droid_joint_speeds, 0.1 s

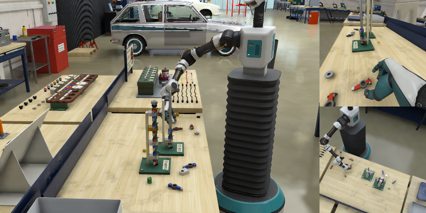R joints -28 62 91 106 -23 -13, 329 -452 798, 10 51 -86, 98 -19 0, 37, tips 15 11 125, 15 83 126, 6 43 74, -10 40 66, -21 39 60. Torso joints 411. Base. Camera 2175 322 1587, -86 -40 -32, -42 91 -1

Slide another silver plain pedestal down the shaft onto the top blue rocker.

[0.08, 0.09, -0.59, 0.90, -0.85, -1.32, 0.61, 0.000, 0.000, 0.000, 0.000, 0.000, 0.000, 0.000, 0.000, 0.000, 0.000, 0.000, 0.000, 0.000, 0.000, 0.000, 0.000, 0.000, 0.000, 0.00]
